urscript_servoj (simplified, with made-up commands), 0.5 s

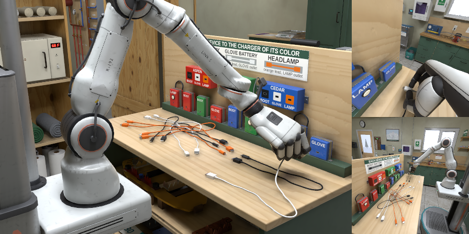R joints 10 16 120 -80 34 131, 646 -192 58, 40 6 -91, 14 -99 -1, 1, tips 25 50 154, 26 79 157, 9 64 89, -14 61 79, -31 60 72. Torso joints 517. Base. Camera -333 -960 570, 55 78 -30, 81 -58 -2
servoj([0.1775, 0.2812, 2.0867, -1.3974, 0.5924, 2.2923])
rq_move(254)
set_thumb([0.025, 0.050, 0.154])
set_index([0.026, 0.079, 0.157])
set_middle([0.009, 0.064, 0.089])
set_ring([-0.014, 0.061, 0.079])
set_little([-0.031, 0.060, 0.072])
set_torso([0.517])
set_base([0.000, 0.000, 0.0000])

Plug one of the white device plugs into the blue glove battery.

servoj([0.1284, 0.4369, 1.9133, -1.3773, 0.8188, 2.3712])
rq_move(255)
set_thumb([0.028, 0.073, 0.143])
set_index([0.031, 0.057, 0.143])
set_middle([0.009, 0.064, 0.088])
set_ring([-0.015, 0.061, 0.078])
